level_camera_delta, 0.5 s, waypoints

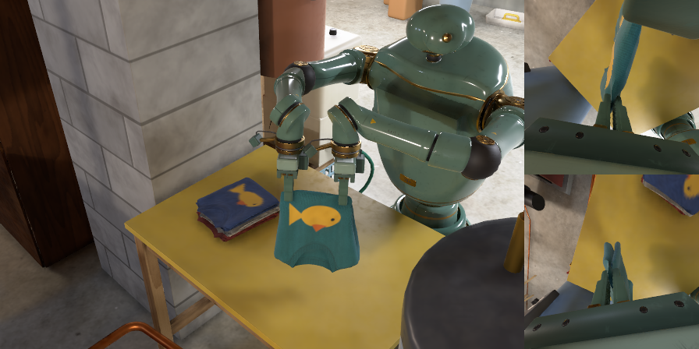R 37 820 1078, -2 99 -13, 13 14 98, 7. L 166 823 1061, -1 99 -13, 13 13 98, 6. Base. Camera 1098, -2 58 82, 100 3 0

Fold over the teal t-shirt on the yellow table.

R526509506505476499498 L527509532505476499499 B500500500
